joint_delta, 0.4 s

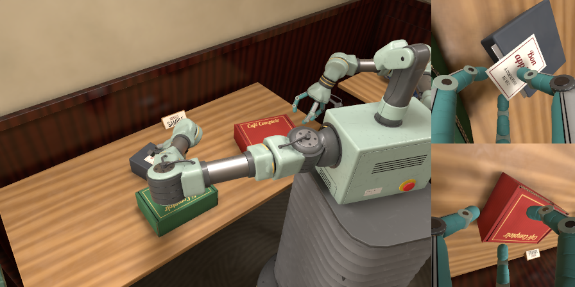R joints 87 31 -89 108 -107 78 139, 454 -11 915, -3 42 -91, -8 90 42, 74, tips 0 -45 147, 39 22 146, -39 22 146. L joints 102 98 -118 122 -153 80 54, 369 570 858, 37 33 -87, 65 57 50, 45, tips 0 30 146, 27 -16 146, -26 -15 147. Torso joints 325. Base. Camera -578 602 1796, 72 -17 -67, -23 -97 0

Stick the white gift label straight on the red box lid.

R500500500500500500500501t500500500i500500500m500500500 L500500500500500500500487t500494500i494504500m506504500 B500500500
